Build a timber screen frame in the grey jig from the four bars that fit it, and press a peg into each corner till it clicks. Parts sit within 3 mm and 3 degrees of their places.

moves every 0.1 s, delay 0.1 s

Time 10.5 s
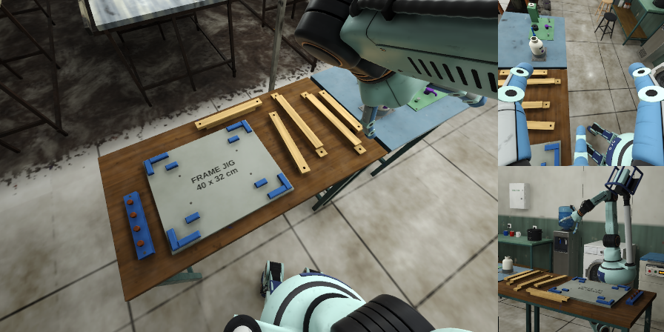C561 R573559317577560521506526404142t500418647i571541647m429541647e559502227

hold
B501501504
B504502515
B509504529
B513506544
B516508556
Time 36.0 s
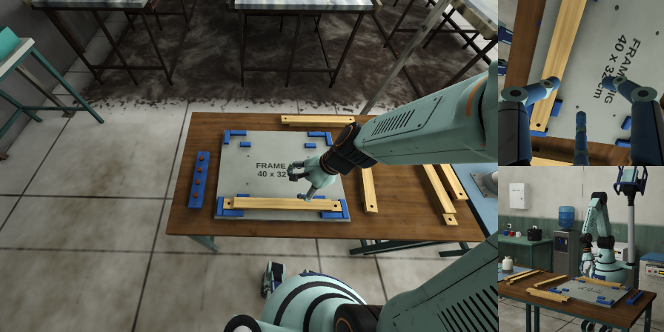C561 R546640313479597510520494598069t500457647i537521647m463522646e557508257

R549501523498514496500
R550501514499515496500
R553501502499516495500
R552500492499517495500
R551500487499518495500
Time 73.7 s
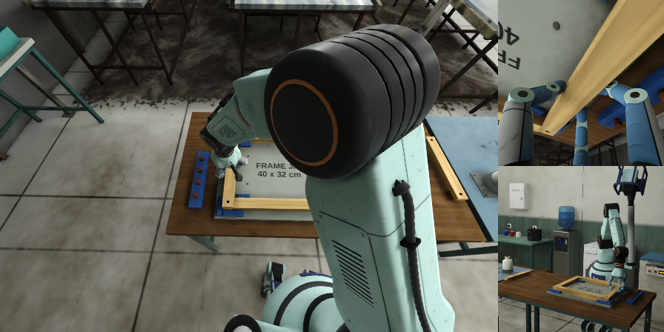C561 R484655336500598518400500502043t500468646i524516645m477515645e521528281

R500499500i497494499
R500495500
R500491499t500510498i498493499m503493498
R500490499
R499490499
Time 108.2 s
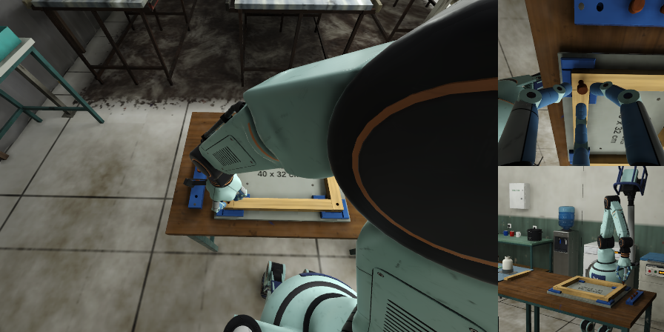C561 R485643301501600500550499586031t500476646i520512647m480512646e527515264

hold
hold
R500497501500500501500t500503500i497498500m502498500
R500495502t500505500i496497500m504498500
R501496501i496497500m504498500
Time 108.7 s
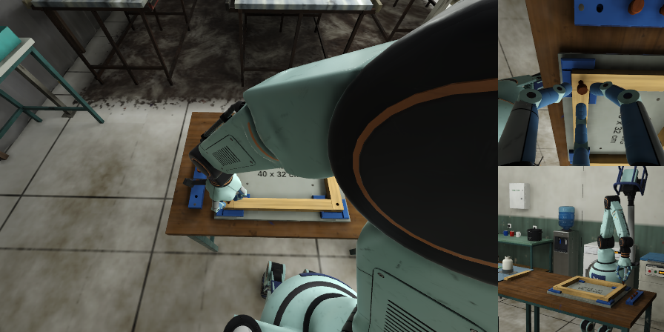C561 R485642301501600500550500586030t500477646i520512647m480512646e528514263

Rt500505500i496497500m504498500
Rt500504500i495497500m504498500
Rt500504500i495497500m504498500
Rt500504500i495497500m504498500
Rt500504500i495497500m504497500
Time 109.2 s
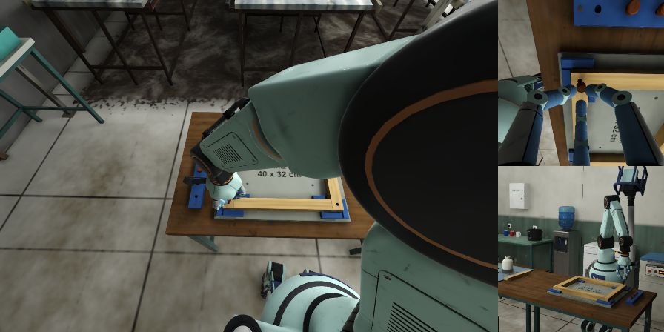C561 R485641301500600500550500586016t500484646i513508647m486509646e528514263

Rt500504500i495497500m504497500
Rt500505500i495497499m504497500
Rt500505500i495497499m504498500
Rt500505500i496498500m504498500
Rt500505500m505497500
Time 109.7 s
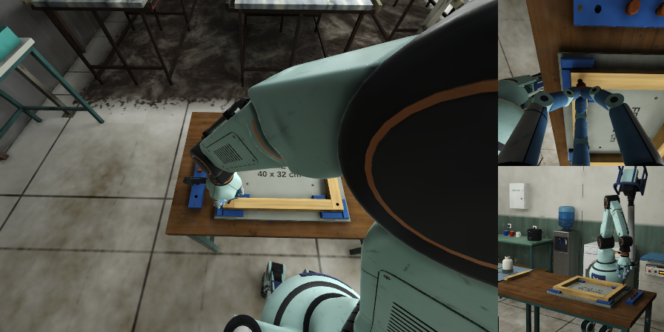C561 R485642301500600500550500586002t500491647i506504647m491505647e528514263

Rt500503499i499499499m503498499
R500503500t500505498i493496496m506497497
R500506500t500505497i493495496m506496496
R500507500
R500505500m506497497
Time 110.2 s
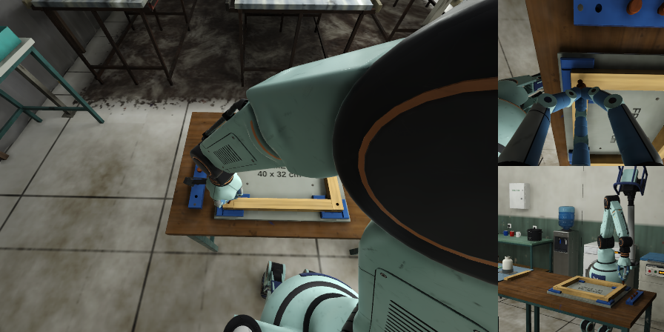C561 R485643301500600500550500586000t500493647i506504647m493504647e528514263

R500505500t500505498
R500505500
R500506499
R500507498i494497497
R500508499
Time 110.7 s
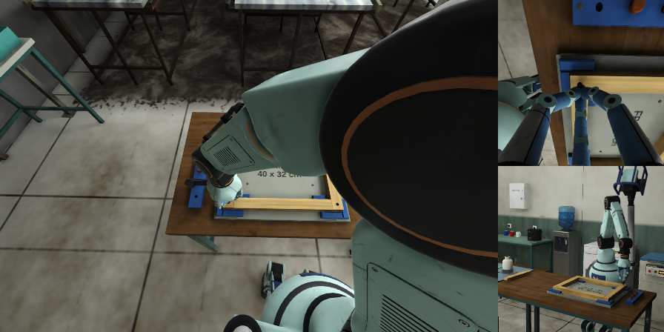C561 R485645301500600500550500586000t500492647i506503647m493504647e526515265

R500508499
R500510499t500504497
R500511499m506497497
R500511500i494498497
R500509500
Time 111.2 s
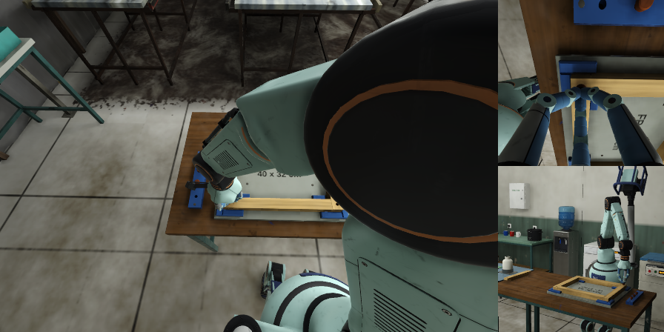C561 R485648301500600500550500586000t500492647i505503647m493503647e525517266

R500508500m506498497
Rt500504498i495499498
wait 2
R500501500t500502498i497501499m504499498
R498494501t500493499i505505500m497503499
R493485511501500502500t500484500i514510501m488508500
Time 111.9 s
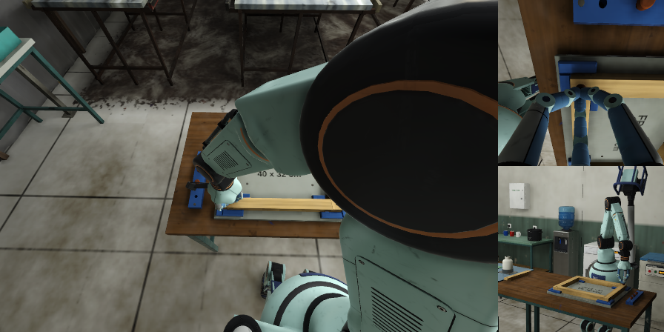C561 R485649301500600500550500586000t500492647i506503647m493503647e525517266

R487479522503500503500t500482500i517511500m486509500
R481485531504500504500m488507501
R476495537505500504500t500495500i507504500
R475500539504500504500
R475500539503500503500t500501500i500499500
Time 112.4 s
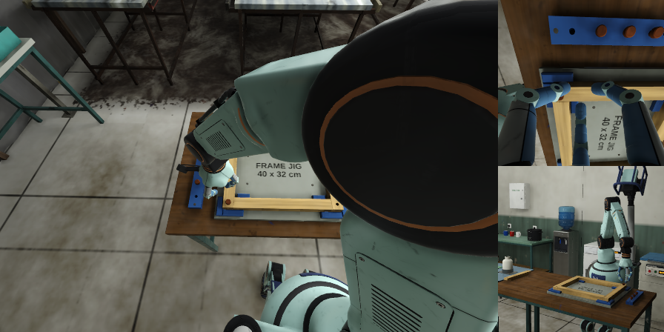C561 R477642314495600506550498586035t500473646i522514647m479512647e524518268

R474500539502500501500t500501500
R474500540500500499500t500501500
R474501540497500497500
R475503539496500496500t500501500i500499500
R479509533496500496500
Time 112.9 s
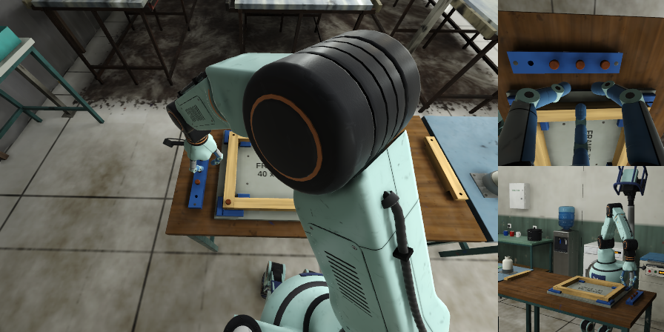C561 R463642335495600505550498586035t500474646i522513647m478512647e515530279

R483515525497500497500
R490516514498500499500
R496513505
R500507501
hold
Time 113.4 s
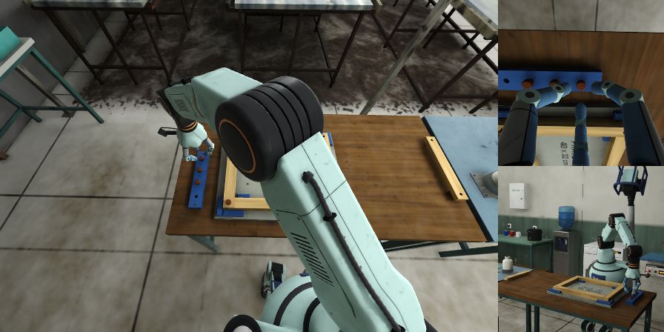C561 R456648346500600499551501586034t500475646i522513647m478512647e507546288

hold
hold
R500505500500500499500
R500510500
R500513500
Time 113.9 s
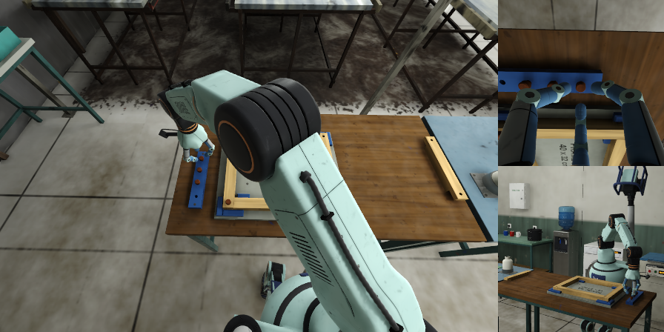C561 R456650346501600500550500586034t500475646i522513647m478512647e507546289

R500514500
R500512499
R500507500
hold
hold
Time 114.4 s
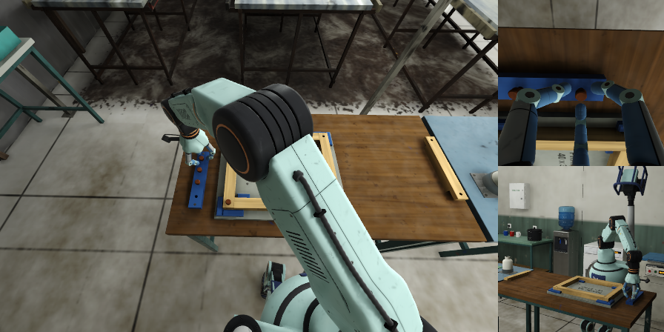C561 R456656346501600500550500586034t500475646i522513647m478512647e505549290

Rt500505500i495497500m505497500
Rt500511500i490494500m511494500
Rt500511500i489494500m511494500
Rt500504500i497498499m503499499
Rt500504499i494496497m506497497
Rt500508496i488493493m512493493
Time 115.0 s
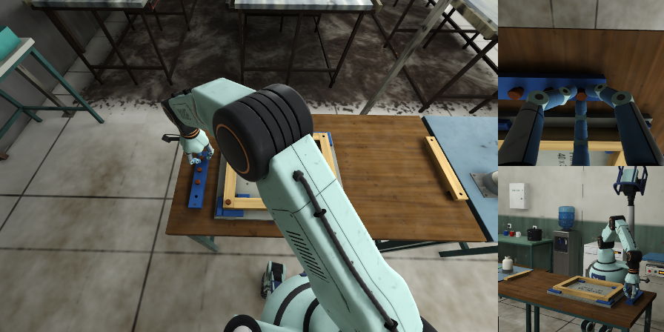C561 R456656346501600500550500586016t500484647i514508647m486508647e505549290

Rt500512494i483491491m517490491
Rt500512494i484492491m515491491
hold
hold
R500493500
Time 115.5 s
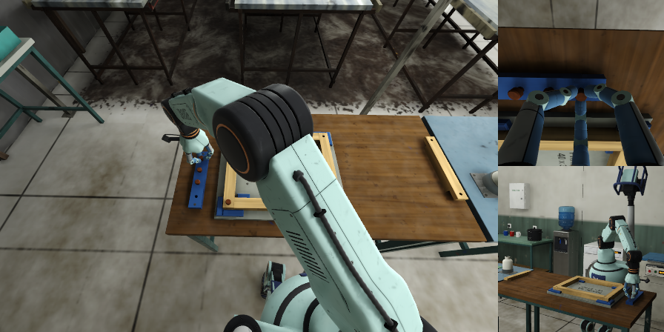C561 R456656346501600500550500586012t500486646i513507646m488506646e505549290

R501485500
R503473502
R508465506501500500500
R518467515502500501500
R528476524
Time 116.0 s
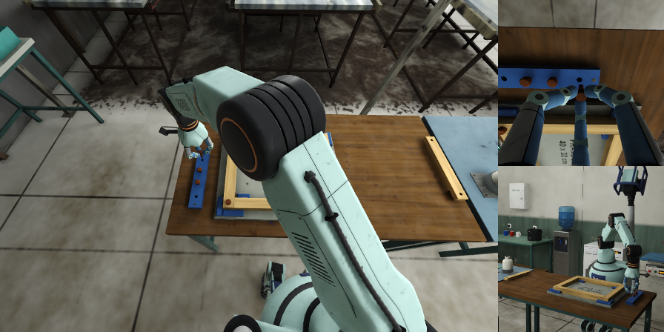C561 R458645347500600501550499586012t500486646i513507646m488506646e508544288

R534487529501500501500
R535495531
R536498531
R536500530499500499500
R532503528499500498500
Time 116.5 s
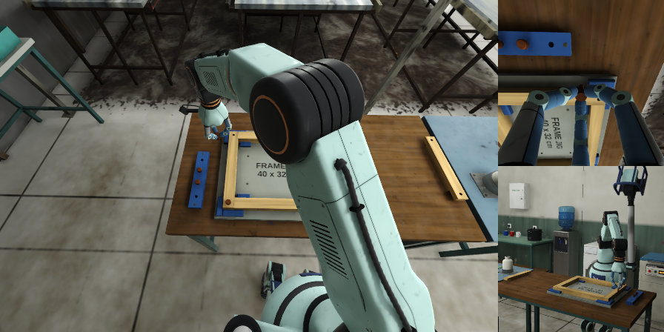C561 R475638362499600502550499586012t500486646i513507646m488506646e518542292

R526506523499500498500
R516509514499500499500
R506510505
R500507501
hold
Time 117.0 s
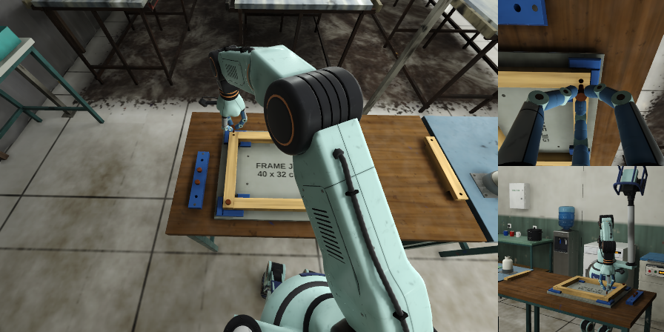C561 R487642372500600500550500586012t500486646i513507646m488506646e522549298

R500500500
hold
Rt500514492i483491490m517491490
R500503500t500517490i479489486m521488486
R500506500499500499500i478489486
R500508499
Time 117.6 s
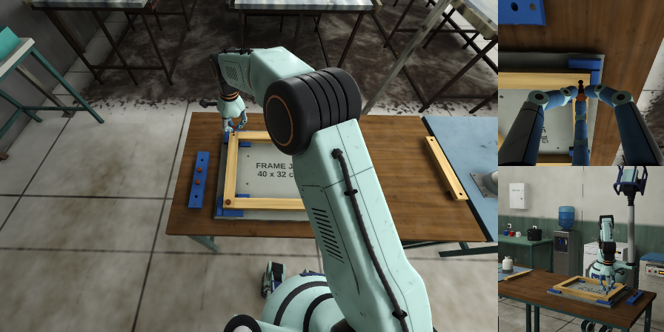C561 R487643372500600500550500586012t500486645i513507646m488507646e522549299

R499508500
R500508500
R500507500
R500507500
R500506500
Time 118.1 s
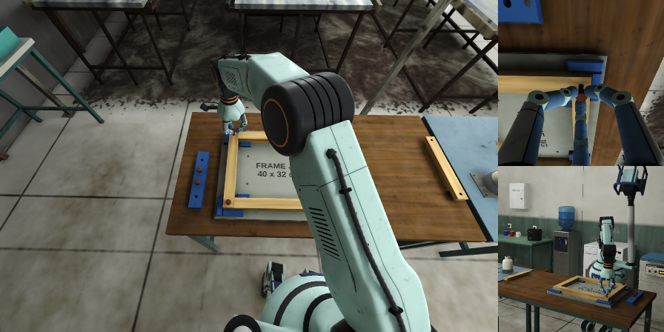C561 R487647372501600499550500586012t500487645i512507646m488507646e521552300

R500505500
R500505499
hold
R500503500
hold
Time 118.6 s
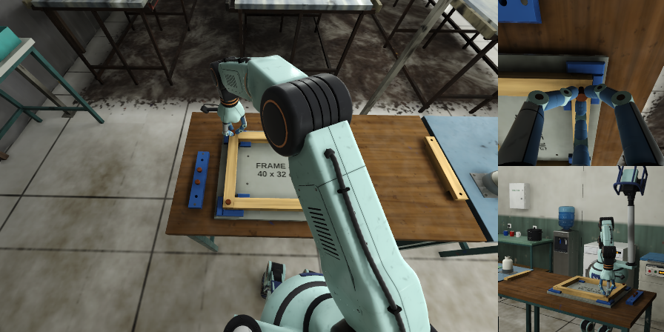C561 R487649372501600500550500586011t500487645i512507646m488507646e521552300

hold
R501503500
R500505500m522488485
R500506499
R500505499
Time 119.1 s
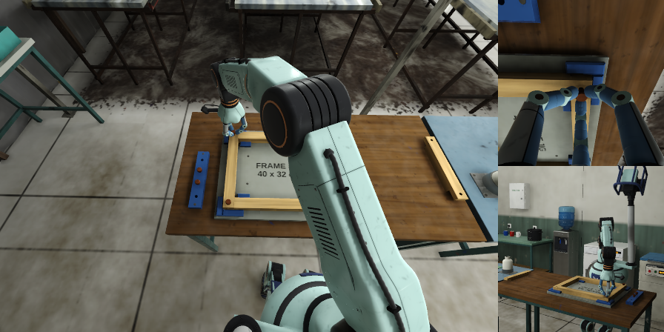C561 R487650372501600499550500586011t500487645i512507646m488507646e521553301

R500505500
hold
hold
R501506500t500519489i475486482m525486482
R501508500t500521487i472485479m527484479
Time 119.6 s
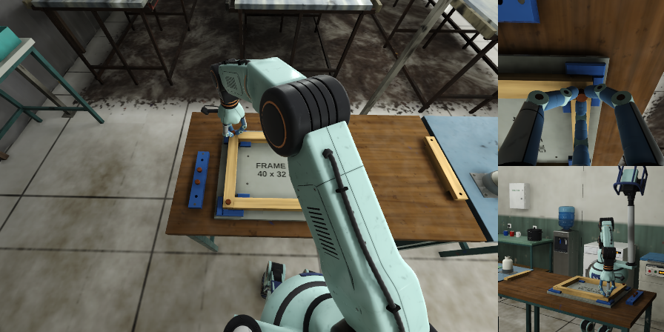C561 R487650372501600500550500586011t500487645i513507646m488507646e521553301

R500509500m528484479
R500510500
hold
Ri472484479m528484478
hold
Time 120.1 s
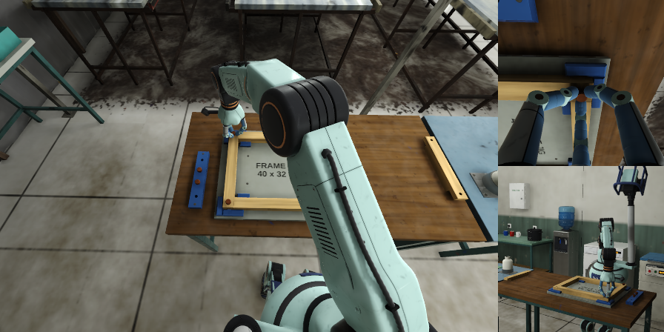C561 R487652372501600500550500586011t500487645i512507645m488506645e521554301

hold
R500503500
R500501500
R500500500
hold
hold
Rt500511494i484491491m515491491
Rt500501500i499500500m501500500
Rt500498500i501501500m499501500
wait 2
